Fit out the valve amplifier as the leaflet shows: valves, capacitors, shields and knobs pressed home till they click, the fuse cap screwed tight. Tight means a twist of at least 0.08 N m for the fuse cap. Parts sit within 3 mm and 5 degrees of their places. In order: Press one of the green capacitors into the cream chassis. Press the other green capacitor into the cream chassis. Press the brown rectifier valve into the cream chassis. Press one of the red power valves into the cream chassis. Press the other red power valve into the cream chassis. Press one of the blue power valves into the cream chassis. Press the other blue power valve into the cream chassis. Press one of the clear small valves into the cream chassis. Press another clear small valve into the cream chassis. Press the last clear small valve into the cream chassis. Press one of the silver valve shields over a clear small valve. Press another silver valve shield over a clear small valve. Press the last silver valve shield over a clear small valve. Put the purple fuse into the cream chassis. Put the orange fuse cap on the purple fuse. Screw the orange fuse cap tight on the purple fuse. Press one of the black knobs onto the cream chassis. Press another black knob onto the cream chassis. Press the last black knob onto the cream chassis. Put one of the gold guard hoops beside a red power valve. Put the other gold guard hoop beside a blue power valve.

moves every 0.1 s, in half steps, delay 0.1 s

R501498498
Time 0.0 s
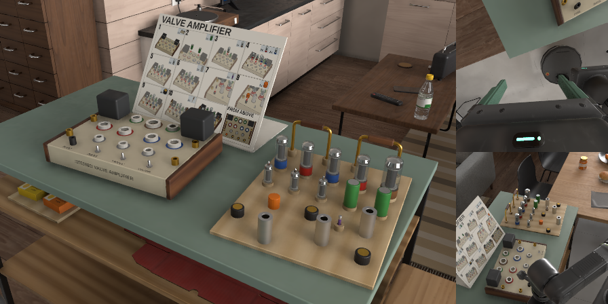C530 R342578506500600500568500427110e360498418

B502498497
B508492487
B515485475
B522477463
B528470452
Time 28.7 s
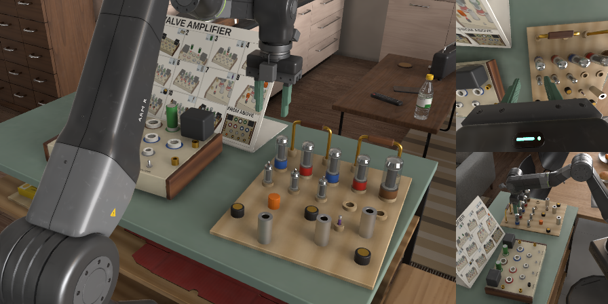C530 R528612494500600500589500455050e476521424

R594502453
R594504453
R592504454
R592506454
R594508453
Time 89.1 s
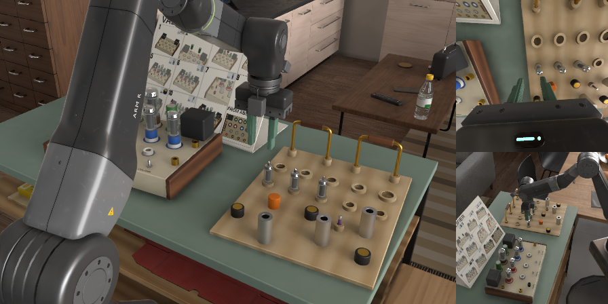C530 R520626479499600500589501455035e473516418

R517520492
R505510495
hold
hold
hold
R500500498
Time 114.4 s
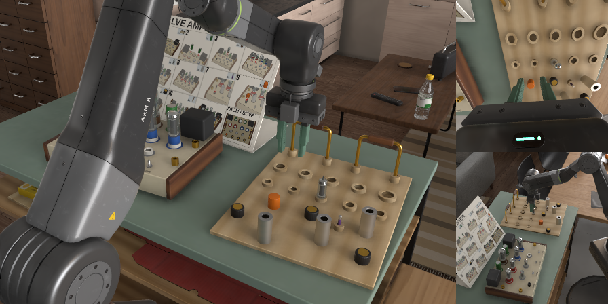C530 R536624468499600500589501455034e481515413

R560520477
R539522484
R520518491
R507510496
R500502498
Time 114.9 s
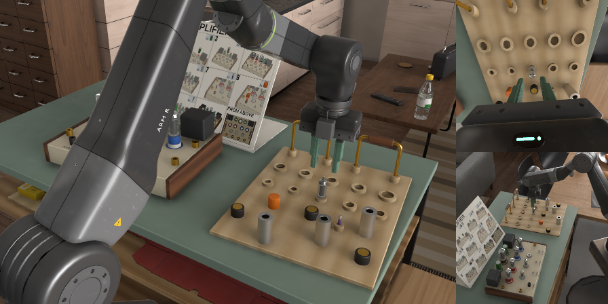C530 R551630463500600500589500455034e491521414

hold
hold
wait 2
R495498497
hold
R496496499
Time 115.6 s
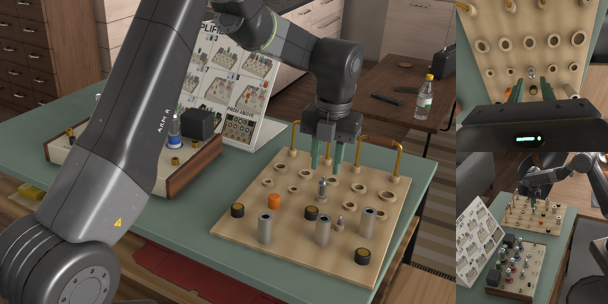C530 R551630463500600500589500455034e491521414

hold
hold
hold
R500514498
R501532498
R501544498
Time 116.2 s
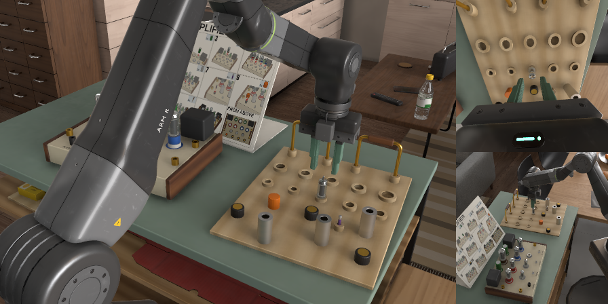C530 R551631463500600500589500455034e491521415

R500546498
R498538499
R498526499
R498512499
hold
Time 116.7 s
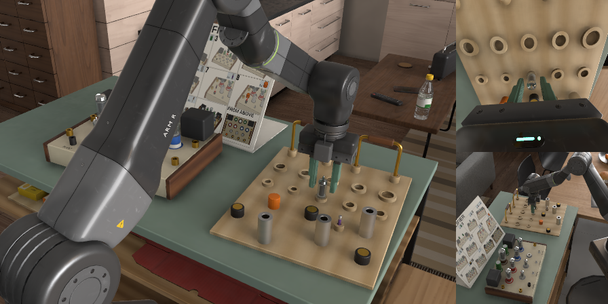C530 R551642463500600500589500455034e494526419

hold
R500496498500500500466
hold
hold
hold
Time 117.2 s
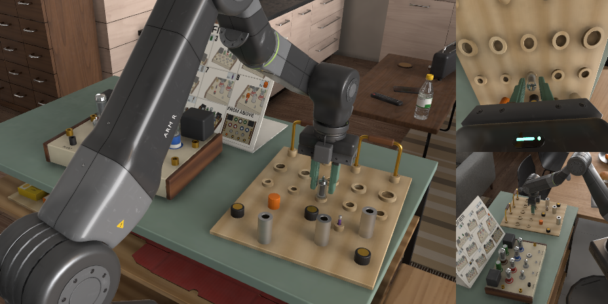C530 R551642463500600500589500455019e494526419

hold
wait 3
R496482499
R490464500
R468454505
R444456513
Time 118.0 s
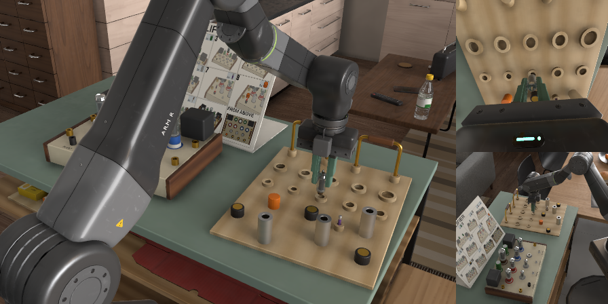C530 R550637464500600500589500455018e493524417

R419458523
R404462527
R400468528
R398472528
R398476528
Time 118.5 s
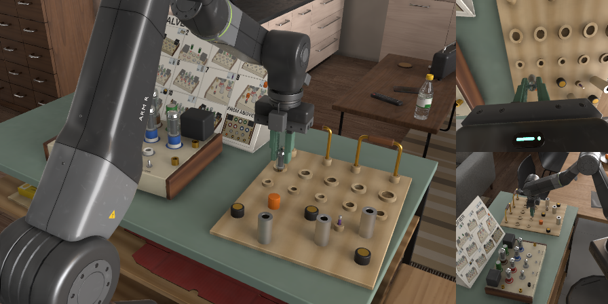C530 R526628471500600500589500455018e478515415

R398476528
R398478528
R396478529
R396480529
R398480528
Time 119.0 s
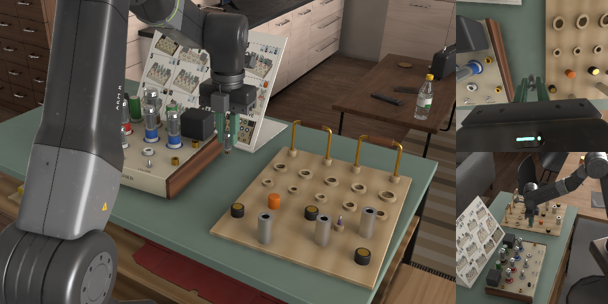C530 R498622480500600500589500455018e463510413

R398482528
R398480528
R398482528
R402486527
R413494525
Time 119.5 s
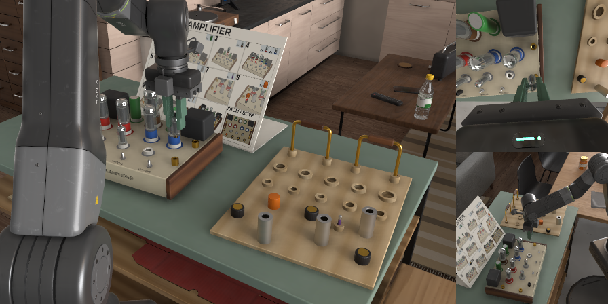C530 R469617488500600500589500455018e451509412

R429502521
R454510513
R475514506
R490510500
hold
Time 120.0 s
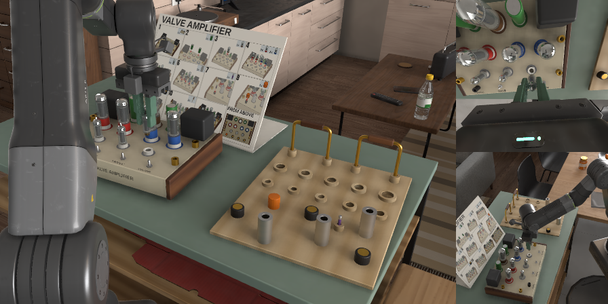C530 R455619492500600500589500455018e444510415

hold
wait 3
R504500499
hold
hold
hold
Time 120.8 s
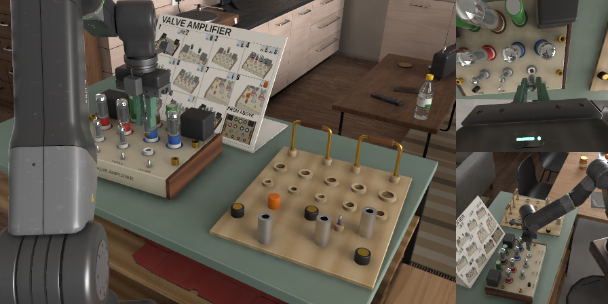C530 R455619493500600500589500455018e444511416

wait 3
R500516498
R500534498502500500500
R500542498
R500538498
R501532498
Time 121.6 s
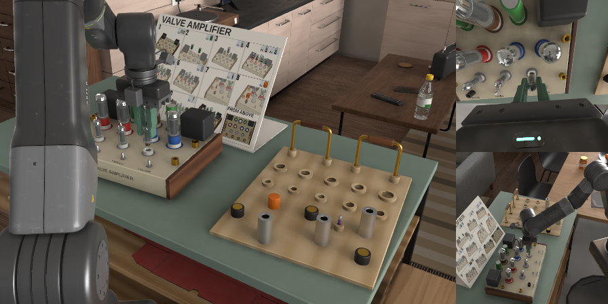C530 R455627492500600500589500455018e443512418

R502526500
R501522498
R501522498
R501522498
hold
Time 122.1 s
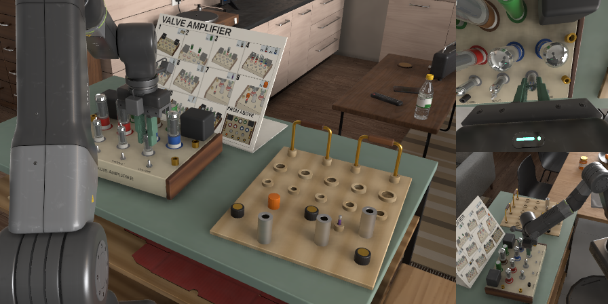C530 R455630493500600501589501455018e443514421

hold
R501510498
R501502498500502498516
R501500498
R501498498
hold
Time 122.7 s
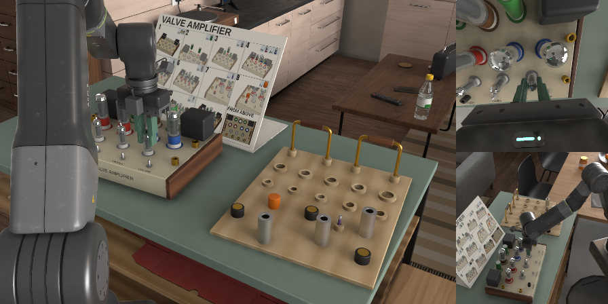C530 R455631493500600500589500454030e443514421

R501494498
R501478498
R503456497
R508432492
R515422484
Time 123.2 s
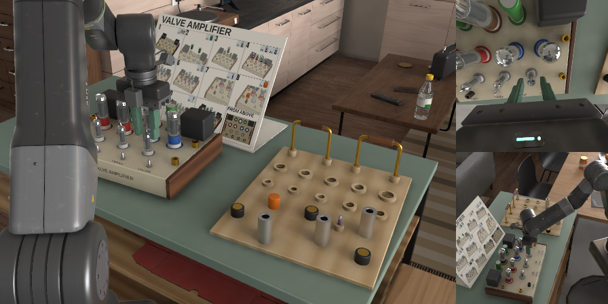C530 R455624492501600500589500454034e443512418

R526438471
R538464460500500500510
R555490446
R569508434
R575516427
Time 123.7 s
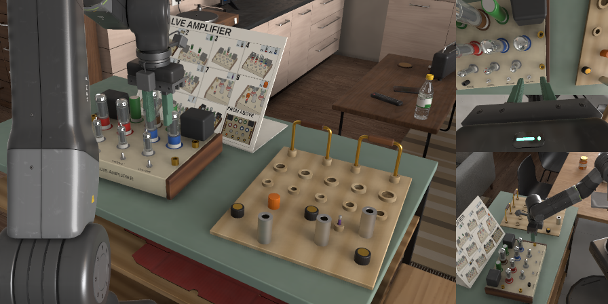C530 R466613482501600501589500454038e447505406

R576518422
R576518422
R576518422
R578520422498500500500
R578518422
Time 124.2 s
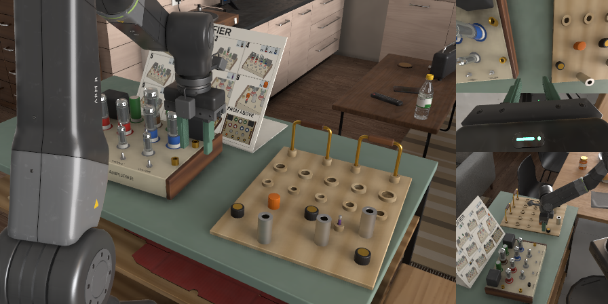C530 R487618461500600501589500454044e454502397

R579520424
R577522424
R577524424
R573524425
R562526434
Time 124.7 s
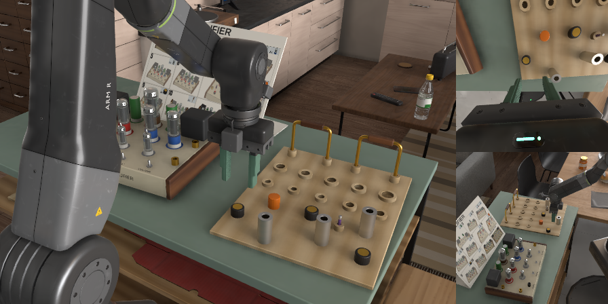C530 R508625440500600500589501454044e463501392

R552526449
R535524465
R520520479
R508510490
hold
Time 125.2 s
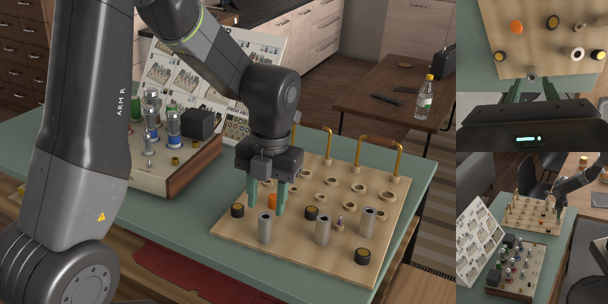C530 R518631430500600500589500454044e470503392

hold
R500500500
hold
R500508500
R500522500
R498534500
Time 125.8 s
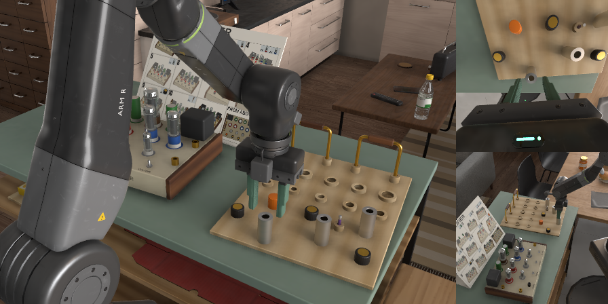C530 R518632430500600500589500454044e471503393

R498542499
R500540498
R500530498
R500518498502498500500
hold
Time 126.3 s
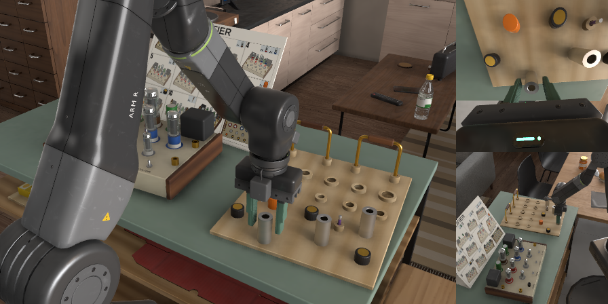C530 R518642430500600500589500454044e476507400

hold
hold
R500498498500500500460
R500498498500500500460
R500500498500500500460
R500500498500500500467
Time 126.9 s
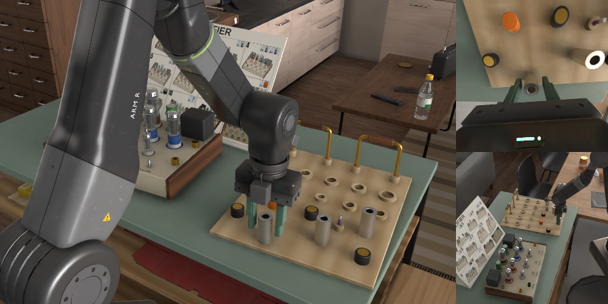C530 R518643430500600500589500455034e476507400

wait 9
R498500499
hold
hold
hold
R492482502
R481464507
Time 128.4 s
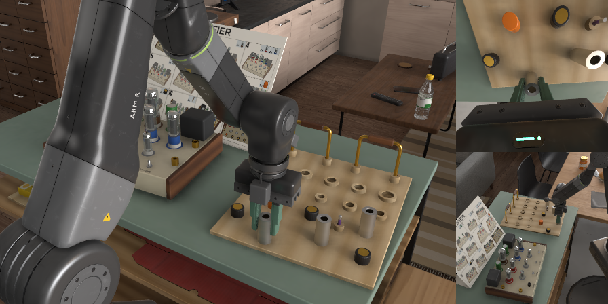C530 R518643430500600500589500455027e476507400

R459452518
R437450529
R421452539
R414458545
R411462550
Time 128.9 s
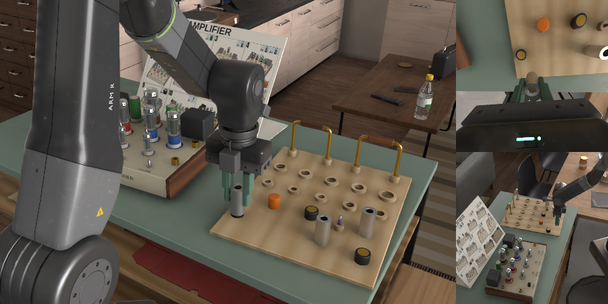C530 R500629439501600500589499455027e461501392

R412464552
R413466556
R413470558
R413472560
R414472564
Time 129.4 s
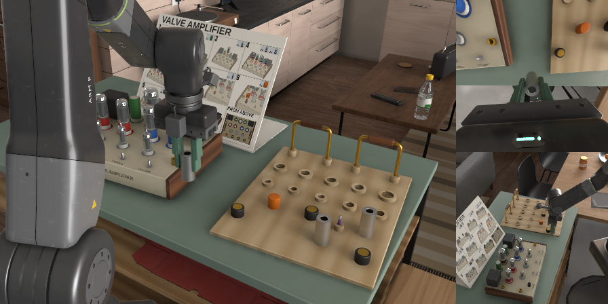C530 R479621453501600500589499455027e453500391

R417472565
R417474567
R420474568
R422474570
R423474572
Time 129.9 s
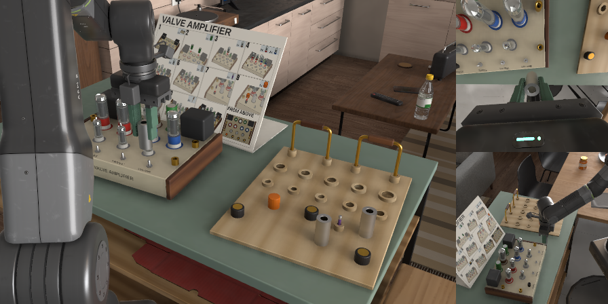C530 R456614472501600500589499455027e445501396

R425476573
R427476575
R430476576
R430480576
R434486575
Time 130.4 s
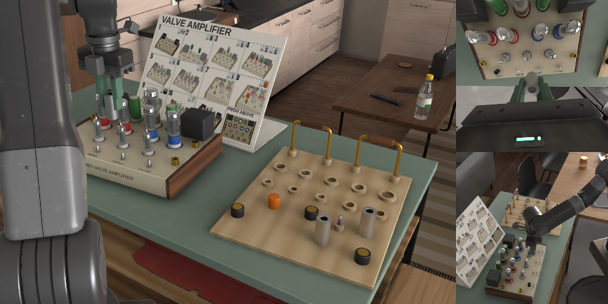C530 R435607493500600500589500455027e437507409

R444498569
R456508556
R473516535
R488518517
R497512505
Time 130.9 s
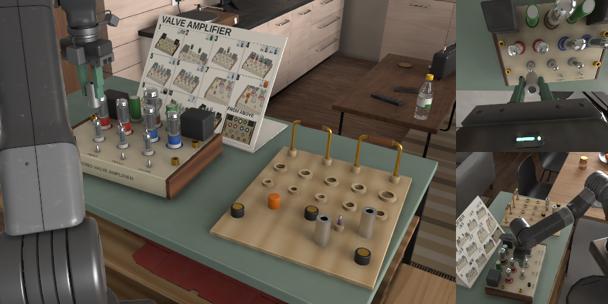C530 R423609508500600500589500455027e430516422

hold
hold
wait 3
R504498499
hold
hold
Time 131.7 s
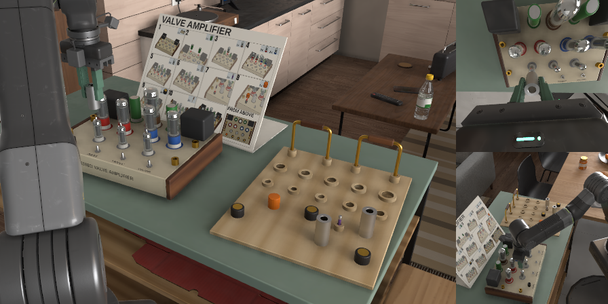C530 R423610509500600500589500455027e430517423

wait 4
R501516498
R501534498500502500500
R501546498
R501552498
R503552497
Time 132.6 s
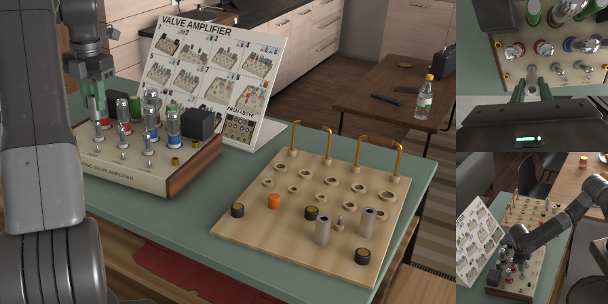C530 R423618509500600500589500454027e429519425

R503548497
R502536500
R502524500
R501518498
R501512498
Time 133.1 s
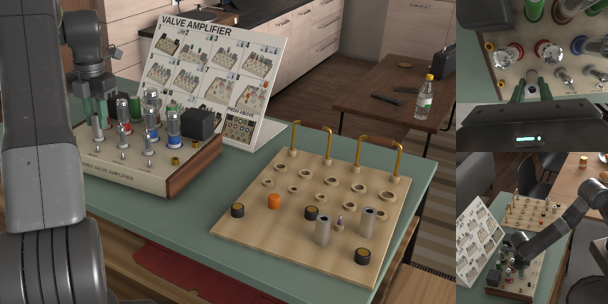C530 R423629509500600500589500454027e428522429

R501506498
R501500498
hold
hold
R502506500
R502516500
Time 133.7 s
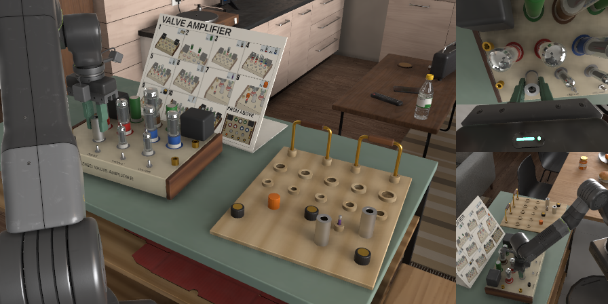C530 R423630509500600500589500454027e428523430

R501520498
R501524498
hold
hold
hold
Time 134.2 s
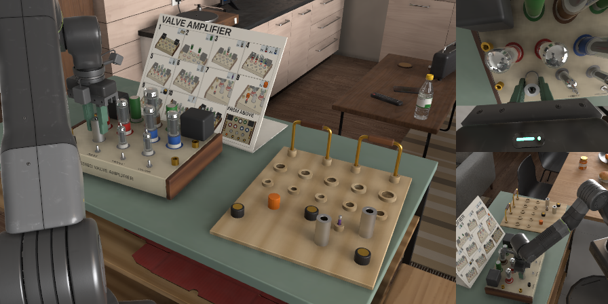C530 R423631509500600501589500454027e428524431

R501510498
R501500498500500500517
R501498498
hold
hold
R503494497
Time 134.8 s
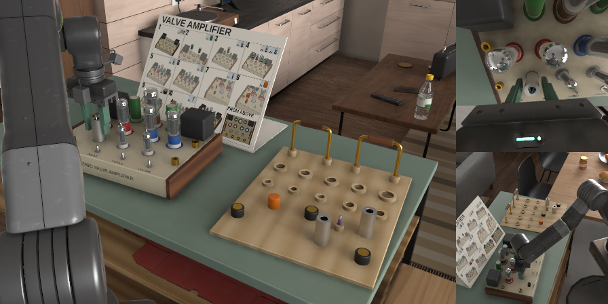C530 R423631509500600501589500454044e428523430

R503478497
R505458497
R510438491
R521430485
R537438475
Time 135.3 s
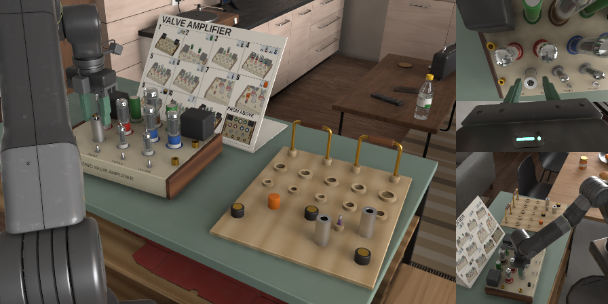C530 R424623508500600501589500454044e429520426

R552456467
R566478458
R576496449
R585506443
R589508440
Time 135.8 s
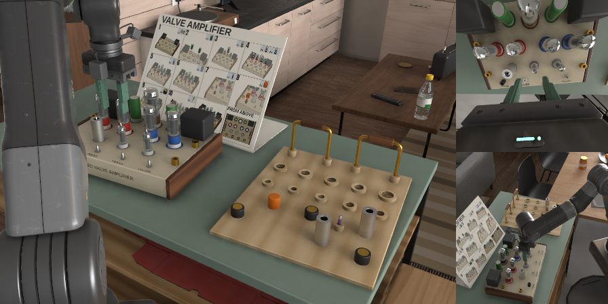C530 R439613498500600501589500454044e437511416

R590508439
R589510442
R589510442
R589510440
R589510440
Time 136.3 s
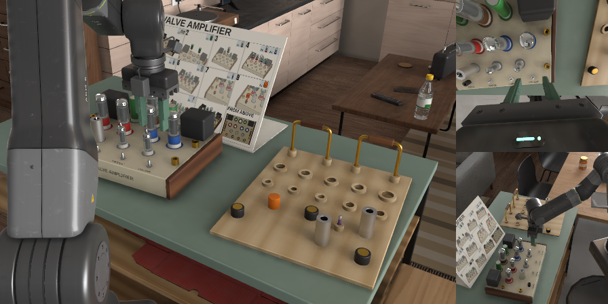C530 R463616483500600501589501454044e447506407

R589510440
R589508440
R589508442
R589510442
R589510440
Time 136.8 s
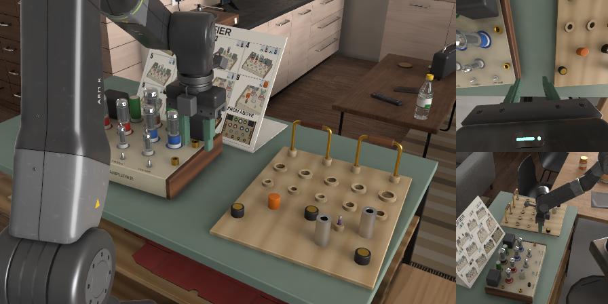C530 R490619465500600501589501454044e458503399

R589510440
R587512440
R587512442
R589512442
R589512442
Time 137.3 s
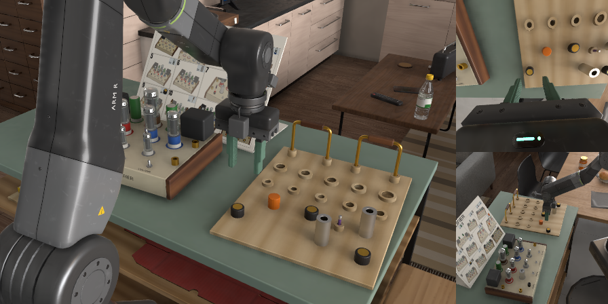C530 R511623450500600501589501454044e466503397

R587514442
R585516443
R583518443
R572518450
R559518461
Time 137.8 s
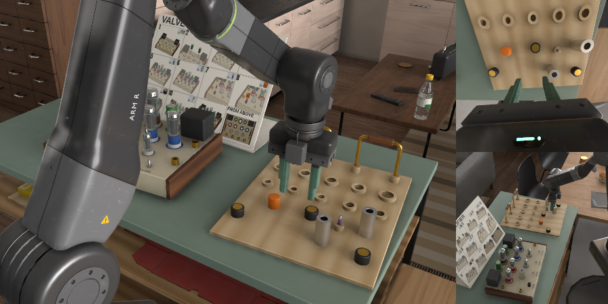C530 R535627435500600501589501454044e479506395

R539516472
R523514482
R508508492498500500500
R501502498
hold
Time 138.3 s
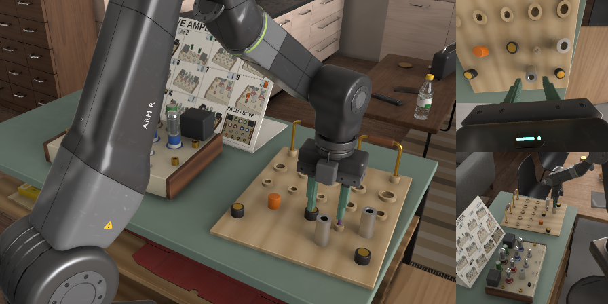C530 R545631428500600500589501454044e486509396

hold
hold
hold
R495498497
hold
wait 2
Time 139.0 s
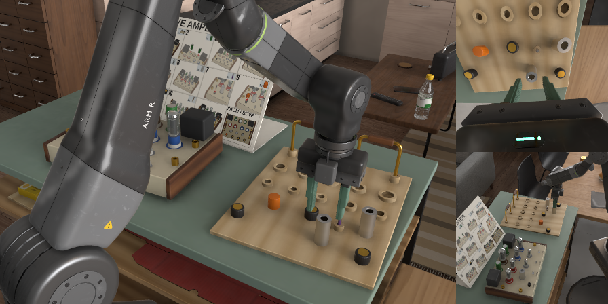C530 R545631428500600500589500454044e486509396

R498514500
R499530502
R500540502
R500542500
R500534498501498498500
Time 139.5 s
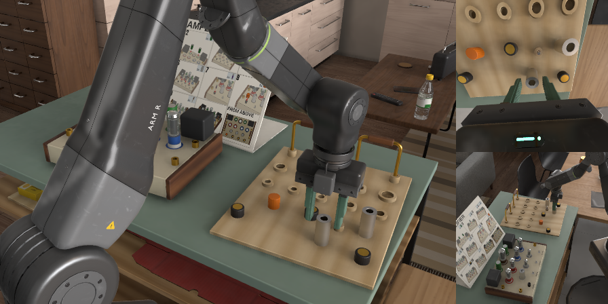C530 R545638429500600500589500454044e489511399

R498524499
R498512499500500500500
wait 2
R498498499500500500460
R498498499500500500460
R500498498500500500460
